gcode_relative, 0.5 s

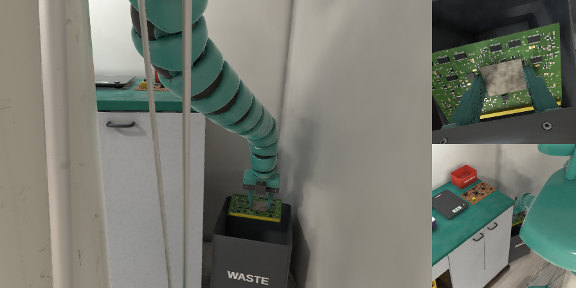R 612 -443 394, 24 -8 -97, -31 -95 0, 49. Camera -286 -189 899, 94 -11 -31, -10 -99 4

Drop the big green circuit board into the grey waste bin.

G91 G1 X0.0 Y0.0 Z0.0 A0.0 B0.0 C0.0 S67.9
